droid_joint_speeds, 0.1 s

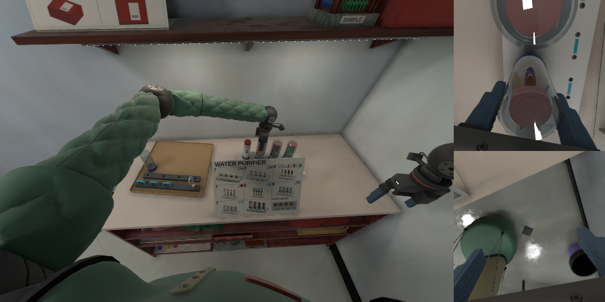R joints 102 99 -112 138 -100 84 -140, 438 -500 316, 0 0 -100, 0 -100 0, 110. L joints 82 12 -106 78 85 -71 -30, 817 -117 151, 0 0 -100, -99 15 0, 57. Torso joints 860. Base. Head 7 47. Camera 141 2 818, 67 8 -74, 12 -99 -1

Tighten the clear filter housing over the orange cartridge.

[0.00, 0.00, 0.00, 0.00, 0.00, 0.01, 0.00, 0.00, 0.02, -0.02, -0.02, -0.02, 0.03, 0.01, -2.06, 0.62, -0.002, 0.000, 0.000, 0.00, 0.00, 0.00]
